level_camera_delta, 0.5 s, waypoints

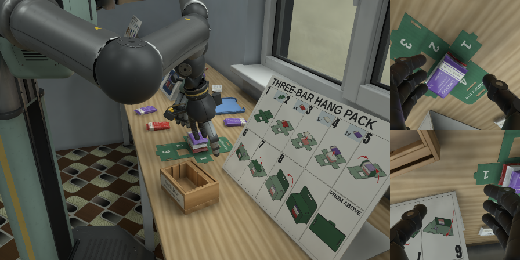R 38 413 803, 22 96 15, -30 -7 95, 77, tips 0 -49 145, 23 47 147, 0 47 147, -23 46 147. L -6 423 992, -3 100 -5, 68 6 73, 77, tips 0 48 145, 23 -46 147, 0 -47 147, -23 -46 147. Base. Camera 515, 0 43 90, 100 0 0

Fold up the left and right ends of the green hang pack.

R504514529500500530501t500500500i500500500m500500500r500500500 L485502555493422502501t500500500i500500500m500500500r500500500 B500500500
